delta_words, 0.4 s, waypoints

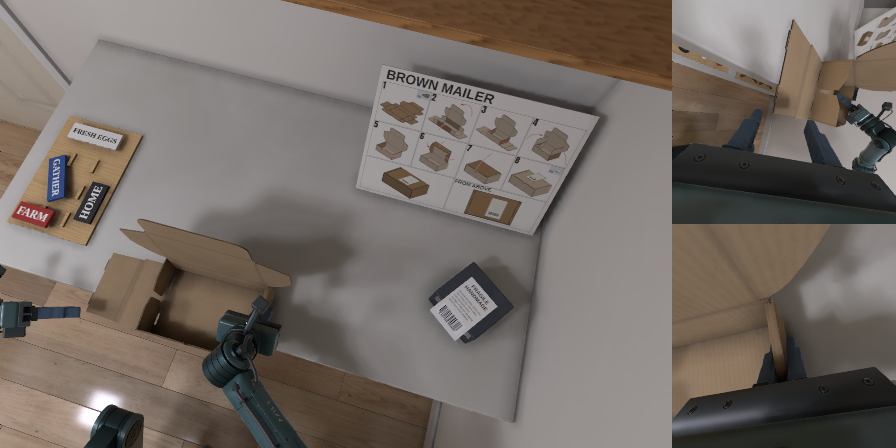R -146 964 168, 16 82 55, 96 0 -27, 9. L -549 959 168, 80 58 14, 60 -78 -16, 60. Base. Camera 1792, 0 93 36, 100 0 0

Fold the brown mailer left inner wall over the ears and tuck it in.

R down 3 near 1 cw 1 close 3 L left 29 down 62 away 6 tipnear 1 tipright 6 B500500500
